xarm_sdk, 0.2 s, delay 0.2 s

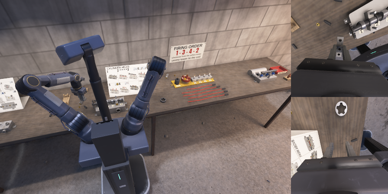R 381 -386 174, 0 0 -100, -100 -1 0, 40. L 368 212 190, 0 1 -100, -52 -85 -1, 19. Base. Camera -635 -103 1037, 72 -16 -68, -23 -97 -2
right.set_servo_cartesian([381.4, -386.1, 174.4, 179.9, 0.0, -89.5])
right.set_gripper_position(306)
left.set_servo_cartesian([367.6, 212.4, 190.3, -179.7, 0.2, -31.4])
left.set_gripper_position(146)
base.move(0.0, 0.0, 0.0)

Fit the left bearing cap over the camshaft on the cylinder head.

right.set_servo_cartesian([381.4, -386.3, 174.3, 179.9, 0.1, -89.5])
left.set_servo_cartesian([377.2, 107.8, 201.1, -179.9, -0.1, -9.2])
left.set_gripper_position(0)
base.move(-0.2, -0.1, 0.0)
